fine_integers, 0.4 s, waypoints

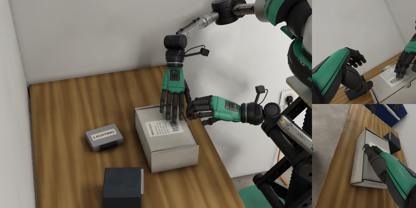R 461 -188 84, -1 -3 -100, 39 92 -3, 27, tips 55 104 74, 27 143 97, 4 149 106, -18 145 98, -40 123 85. L 475 9 191, 60 -44 -67, -65 21 -73, 55, tips 15 -12 124, 21 -81 125, 4 -82 125, -13 -82 121, -27 -84 109. Base. Camera 968 1063 1133, -25 -75 -61, -94 33 -1
46058,-18846,8353,-6160,-30742,457,2747,5507,10375,7409,2661,14302,9707,444,14942,10619,-1776,14470,9774,-3999,12255,8546,47523,909,19058,-14335,22039,-10998,5477,1476,-1178,12434,2147,-8148,12492,369,-8161,12528,-1269,-8207,12135,-2750,-8445,10898,0,0,0

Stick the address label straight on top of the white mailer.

45670,-18611,6618,-6138,-30702,449,2887,5509,10377,7400,2719,14372,9637,393,15300,10222,-1778,14465,9780,-3997,12266,8534,47575,2180,19880,-14344,22036,-10993,5506,1485,-1210,12431,2144,-8170,12492,373,-8169,12523,-1264,-8201,12132,-2733,-8408,10873,3,4,0
